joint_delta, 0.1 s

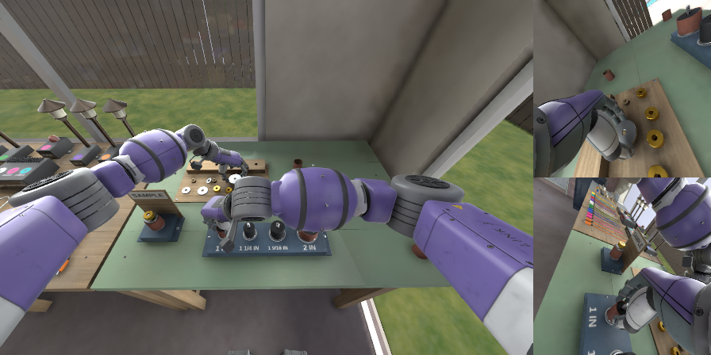R joints 84 19 -89 112 40 -62 38, 374 123 71, 0 0 -100, 50 87 0, 22, tips 15 29 124, 24 66 125, 6 67 125, -11 43 55. L joints 85 28 -73 54 100 -56 -58, 602 121 25, 0 0 -100, -34 94 0, 43, tips 15 -18 124, 24 -76 125, 6 -76 125, -10 -41 65. Torso joints 463. Base. Head 0 48. Camera 151 0 528, 67 0 -74, 0 -100 0

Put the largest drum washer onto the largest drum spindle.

R497500498497496503499485t501511497i499494499m500495498r500500500 L500500500500500500500484t501488498i499506499m500505498r500500497 B500500500
